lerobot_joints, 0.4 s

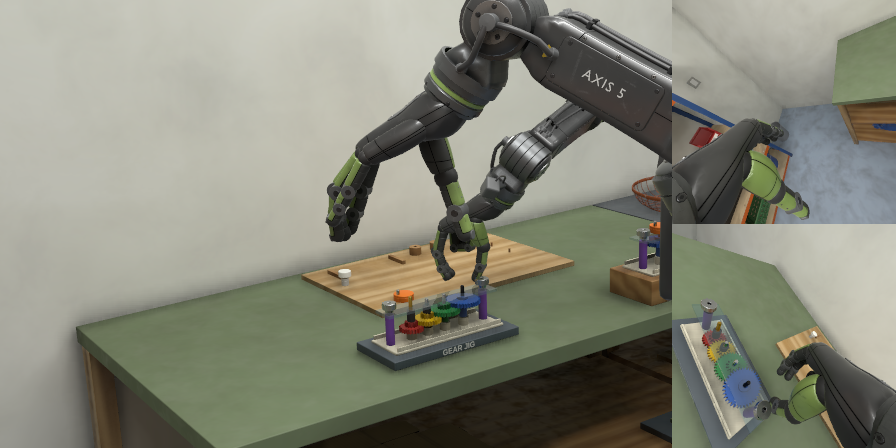R joints 93 62 -109 130 42 -72 89, 435 -236 942, 0 0 -100, 99 -16 0, 33, tips 16 24 125, 24 72 126, 6 72 126, -10 40 66, -22 40 59. L joints 61 112 -27 110 108 -82 9, 312 474 1224, 0 0 -100, -100 0 0, 96, tips 15 12 123, 21 -106 124, 4 -106 125, -13 -107 122, -28 -104 102. Torso joints 448. Base. Camera 6 1472 1517, 34 -90 -26, -94 -34 -6
{"right_j1.pos": 93.1, "right_j2.pos": 62.2, "right_j3.pos": -109.3, "right_j4.pos": 129.7, "right_j5.pos": 42.0, "right_j6.pos": -71.7, "right_j7.pos": 88.8, "right_grip.pos": 35, "right_thumb_x.pos": 15.6, "right_thumb_y.pos": 23.7, "right_thumb_z.pos": 124.7, "right_index_x.pos": 23.8, "right_index_y.pos": 71.8, "right_index_z.pos": 125.5, "right_middle_x.pos": 6.2, "right_middle_y.pos": 72.0, "right_middle_z.pos": 125.8, "right_ring_x.pos": -10.1, "right_ring_y.pos": 39.9, "right_ring_z.pos": 65.8, "right_little_x.pos": -21.8, "right_little_y.pos": 39.5, "right_little_z.pos": 59.3, "left_j1.pos": 61.0, "left_j2.pos": 111.7, "left_j3.pos": -27.5, "left_j4.pos": 110.2, "left_j5.pos": 108.1, "left_j6.pos": -81.6, "left_j7.pos": 9.3, "left_grip.pos": 100, "left_thumb_x.pos": 15.0, "left_thumb_y.pos": 12.0, "left_thumb_z.pos": 123.1, "left_index_x.pos": 21.1, "left_index_y.pos": -105.6, "left_index_z.pos": 124.2, "left_middle_x.pos": 4.0, "left_middle_y.pos": -106.2, "left_middle_z.pos": 125.3, "left_ring_x.pos": -12.6, "left_ring_y.pos": -106.9, "left_ring_z.pos": 121.5, "left_little_x.pos": -28.2, "left_little_y.pos": -104.4, "left_little_z.pos": 102.2, "t1.pos": 448.1, "forward.pos": 0.0, "left.pos": 0.0, "turn_left.pos": 0.0}

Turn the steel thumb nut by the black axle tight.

{"right_j1.pos": 91.6, "right_j2.pos": 61.7, "right_j3.pos": -108.8, "right_j4.pos": 135.6, "right_j5.pos": 39.6, "right_j6.pos": -76.5, "right_j7.pos": 93.4, "right_grip.pos": 36, "right_thumb_x.pos": 15.0, "right_thumb_y.pos": 22.7, "right_thumb_z.pos": 124.7, "right_index_x.pos": 23.8, "right_index_y.pos": 72.5, "right_index_z.pos": 125.5, "right_middle_x.pos": 6.3, "right_middle_y.pos": 72.0, "right_middle_z.pos": 125.8, "right_ring_x.pos": -10.2, "right_ring_y.pos": 39.8, "right_ring_z.pos": 65.8, "right_little_x.pos": -21.8, "right_little_y.pos": 39.7, "right_little_z.pos": 58.8, "left_j1.pos": 61.0, "left_j2.pos": 111.7, "left_j3.pos": -27.5, "left_j4.pos": 110.1, "left_j5.pos": 108.1, "left_j6.pos": -81.6, "left_j7.pos": 9.3, "left_grip.pos": 100, "left_thumb_x.pos": 15.0, "left_thumb_y.pos": 12.0, "left_thumb_z.pos": 123.1, "left_index_x.pos": 21.1, "left_index_y.pos": -105.6, "left_index_z.pos": 124.2, "left_middle_x.pos": 4.0, "left_middle_y.pos": -106.2, "left_middle_z.pos": 125.3, "left_ring_x.pos": -12.6, "left_ring_y.pos": -106.9, "left_ring_z.pos": 121.5, "left_little_x.pos": -28.2, "left_little_y.pos": -104.3, "left_little_z.pos": 102.2, "t1.pos": 448.1, "forward.pos": -0.1, "left.pos": 0.0, "turn_left.pos": 0.0}
